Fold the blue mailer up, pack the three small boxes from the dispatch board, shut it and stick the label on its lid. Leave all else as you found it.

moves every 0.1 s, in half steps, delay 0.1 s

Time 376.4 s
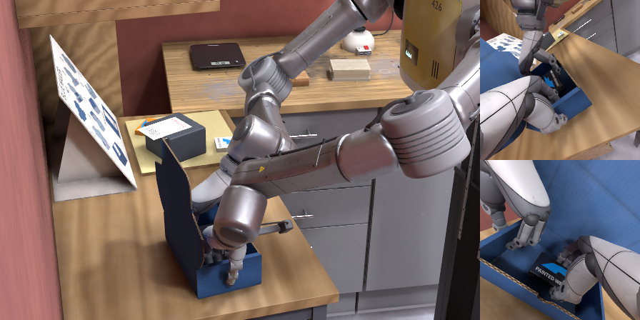C529 R478724567500600500407500462047t513518634i525581635m507581635r488582631e510677666 L489722537499600500536500407003t517458633i525439635m507438634r489438630e562621487

R500512504t500519497 Lt493472487
R501510503500502500500t500517498i499491499 Lt493472487
R501508503t500508499i500496499m500498499r500499500 Lt493472487
Rt500500499i500501500m500501500r500501500 Lt493472487
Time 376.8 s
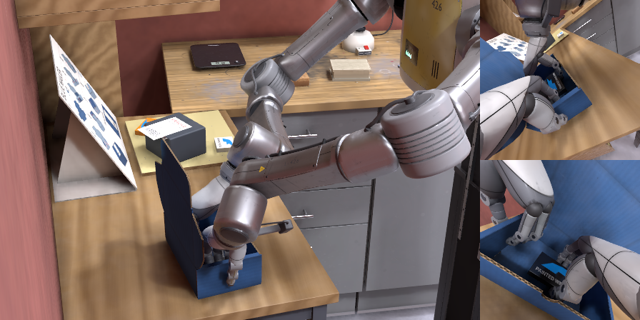C529 R478726568500600500407500463048t513517634i526581635m507582635r488582631e511678666 L489722537499600500536500407003t517458633i525439635m507438634r489438630e562621487

Rt500499500 Lt493472487
Ri500501500m500501500r500501500 Lt493472487
Rt500500501i500501500m500501500r500501500 Lt493472487
Rt500499500i500502500m500502500r500502500 Lt493472487
